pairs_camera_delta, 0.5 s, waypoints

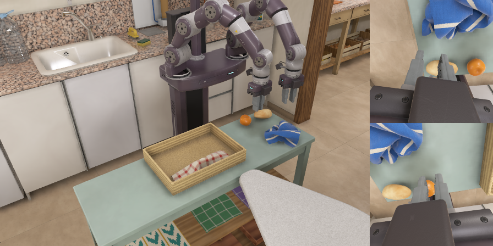R 318 -70 1339, 4 83 55, -85 32 -41, 15. L 470 -107 1396, 4 83 55, -97 17 -18, 27. Base. Camera 844, -5 -84 -55

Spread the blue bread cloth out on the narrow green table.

R: position x=+1 y=+0 z=+0 rotation rx=+0.0 ry=+0.0 rz=+0.0 | L: position x=+22 y=+76 z=+60 rotation rx=-0.9 ry=-14.0 rz=-9.5 grip=-1 | base forward=+0 left=+0 turn_left=+0.0
